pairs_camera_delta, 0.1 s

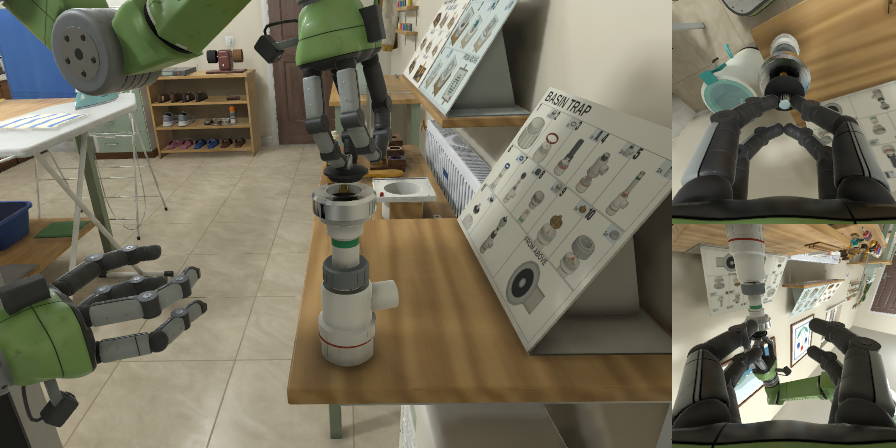R -167 57 476, 68 -31 66, -73 -25 63, 56, tips 19 -36 147, 18 36 146, -18 36 147, -18 -36 146. L 25 -76 502, 22 93 30, 42 -37 83, 11, tips 18 14 146, 18 -13 146, -18 -7 144, -18 8 144. Base. Camera 394, -3 -92 -40

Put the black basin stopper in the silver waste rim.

R: rotation rx=-0.1 ry=+0.0 rz=+0.0 grip=+1 index index_x=+0 index_y=+0 index_z=+0 middle middle_x=+0 middle_y=+0 middle_z=+0 ring ring_x=+0 ring_y=+0 ring_z=+0 | L: position x=-1 y=+2 z=+1 rotation rx=+0.3 ry=+0.1 rz=-0.2 grip=-11 thumb thumb_x=+0 thumb_y=-4 thumb_z=-2 index index_x=+0 index_y=+6 index_z=-2 middle middle_x=+0 middle_y=+1 middle_z=+0 ring ring_x=+0 ring_y=-1 ring_z=+0 | base forward=+0 left=+0 turn_left=+0.0
